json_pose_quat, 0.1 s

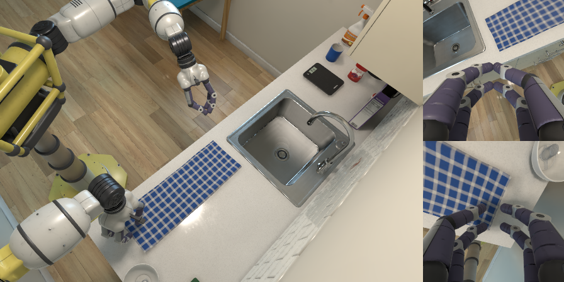R 654 -290 978, 6 -12 -99, -13 -99 11, 35, tips 30 -31 235, 29 30 235, -29 31 234, -29 -31 234. L 795 356 1027, 50 -31 -81, -75 -62 -23, 0, tips 30 10 235, 29 -13 235, -29 -11 236, -29 11 235. Camera 961 -421 2160, -6 47 -88, 96 28 8
{"right": {"position": [0.654, -0.290, 0.978], "rotation": [0.059, 0.996, -0.061, 0.032], "gripper": 0.035, "thumb": [0.030, -0.031, 0.235], "index": [0.029, 0.030, 0.235], "middle": [-0.029, 0.031, 0.234], "ring": [-0.029, -0.031, 0.234]}, "left": {"position": [0.795, 0.356, 1.027], "rotation": [0.025, 0.845, -0.437, 0.307], "gripper": 0.000, "thumb": [0.030, 0.010, 0.235], "index": [0.029, -0.013, 0.235], "middle": [-0.029, -0.011, 0.236], "ring": [-0.029, 0.011, 0.235]}}

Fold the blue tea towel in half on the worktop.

{"right": {"position": [0.666, -0.288, 0.975], "rotation": [0.035, 0.990, -0.131, 0.023], "gripper": 0.036, "index": [0.029, 0.031, 0.235], "middle": [-0.029, 0.030, 0.235]}, "left": {"position": [0.785, 0.362, 1.030], "rotation": [0.049, 0.873, -0.371, 0.312], "thumb": [0.030, 0.007, 0.234], "index": [0.029, -0.009, 0.233], "middle": [-0.029, -0.005, 0.234], "ring": [-0.029, 0.006, 0.233]}}
